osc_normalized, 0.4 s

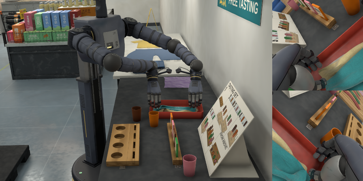R 488 -45 68, -2 2 -100, 70 -71 -2, 25, tips 15 27 124, 21 67 126, 4 67 125, -12 67 122, -27 69 109. L 647 71 67, -1 2 -100, -45 90 3, 25, tips 16 -27 124, 21 -67 125, 4 -67 125, -12 -67 122, -27 -69 109. Base. Camera 1495 -1416 785, -61 72 -35, 77 63 -4

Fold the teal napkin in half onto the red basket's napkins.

[0.016, -0.022, 0.106, -0.037, -0.022, -0.013, 0.47, 0.000, 0.000, 0.000, 0.000, 0.000, 0.000, 0.000, 0.000, 0.000, 0.000, 0.000, 0.000, 0.000, 0.000, 0.000, 0.015, -0.030, 0.103, -0.034, -0.019, -0.010, 0.48, 0.000, 0.000, 0.000, 0.000, 0.000, 0.000, 0.000, 0.000, 0.000, 0.000, 0.000, 0.000, 0.000, 0.000, 0.000, 0.000, 0.000, 0.000]
